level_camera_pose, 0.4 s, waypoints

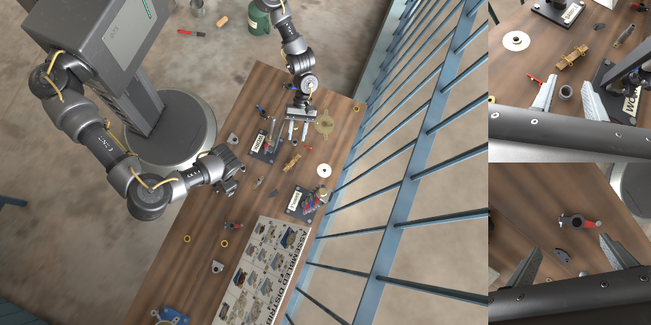R -83 1197 238, -7 100 -3, -56 -2 83, 89. L 197 1196 416, -9 64 -76, -99 0 11, 39. Base. Camera 2016, 0 97 25, 100 0 0
R479799310493600497444498583089 L549799354491564424401500511039 B500500500

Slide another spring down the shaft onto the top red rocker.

R470800311499600500480500598089
